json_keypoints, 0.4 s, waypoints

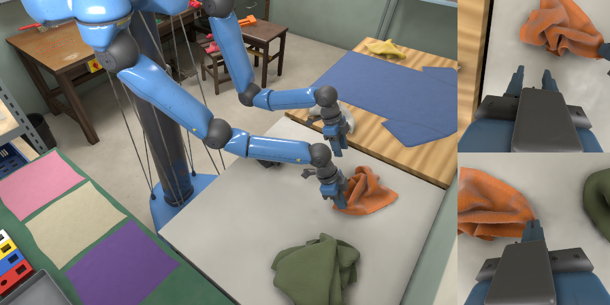R 713 54 188, 50 10 -86, 18 -98 -1, 4. L 617 241 240, 46 0 -89, 0 -100 0, 40. Base. Camera 780 -615 1047, -44 53 -72, 79 61 -3
{"right": {"points": [652.6, 42.1, 291.5, 710.7, 65.6, 188.5, 715.0, 42.5, 188.4]}, "left": {"points": [562.1, 240.6, 346.8, 617.0, 210.6, 240.1, 616.8, 270.6, 240.0]}, "base": [0.0, 0.0, 0.000]}

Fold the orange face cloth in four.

{"right": {"points": [640.6, 10.9, 294.0, 699.6, 31.1, 190.9, 703.0, 11.4, 190.9]}, "left": {"points": [573.8, 234.4, 342.3, 628.8, 204.5, 235.6, 628.6, 264.4, 235.5]}, "base": [0.0, -0.1, 0.000]}
